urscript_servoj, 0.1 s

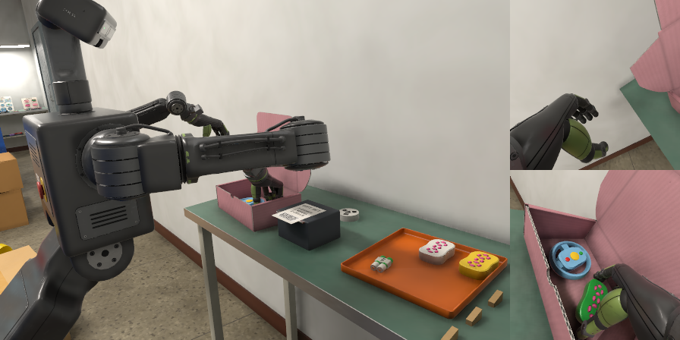R joints 89 20 -104 102 50 -59 69, 487 33 21, 0 -1 -100, 88 47 0, 95, tips 15 -8 124, 24 101 126, 6 102 126, -10 40 63, -22 40 56. L joints 65 71 -51 107 59 -68 37, 541 373 166, 18 1 -98, -98 -6 -18, 50, tips 15 -15 124, 21 -79 125, 4 -80 125, -12 -80 122, -27 -82 109. Torso joints 320. Base. Camera -125 -833 435, 54 80 -26, 81 -58 -8
servoj([1.5509, 0.3495, -1.8100, 1.7848, 0.8782, -1.0225, 1.1999]) # right
rq_move(3) # right
set_thumb([0.015, -0.008, 0.124]) # right
set_index([0.024, 0.101, 0.126]) # right
set_middle([0.006, 0.102, 0.126]) # right
set_ring([-0.010, 0.040, 0.063]) # right
set_little([-0.022, 0.040, 0.056]) # right
servoj([1.1304, 1.2356, -0.8898, 1.8618, 1.0254, -1.1829, 0.6506]) # left
rq_move(123) # left
set_thumb([0.015, -0.015, 0.124]) # left
set_index([0.021, -0.079, 0.125]) # left
set_middle([0.004, -0.080, 0.125]) # left
set_ring([-0.012, -0.080, 0.122]) # left
set_little([-0.027, -0.082, 0.109]) # left
set_torso([0.320])
set_base([0.000, 0.000, 0.0000])

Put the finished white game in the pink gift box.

servoj([1.5570, 0.3507, -1.8059, 1.7869, 0.8867, -1.0261, 1.1959]) # right
rq_move(2) # right
set_thumb([0.015, -0.008, 0.125]) # right
set_ring([-0.010, 0.040, 0.065]) # right
set_little([-0.022, 0.040, 0.058]) # right
rq_move(124) # left
